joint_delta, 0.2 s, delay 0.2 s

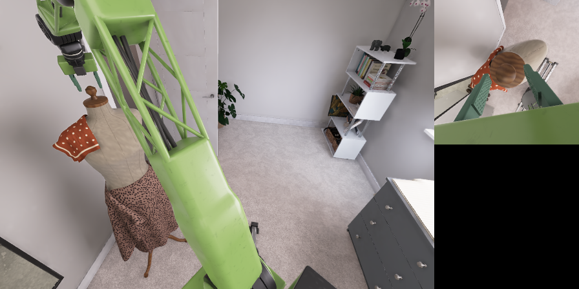R joints 0 26 86 -7 49 21, 929 -27 1592, 33 -10 -94, -29 -96 0, 66. Torso joints 972. Base. Camera 1 134 1904, 55 -55 -63, -71 -71 0

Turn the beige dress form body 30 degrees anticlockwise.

R503519511497469503500 B500500500
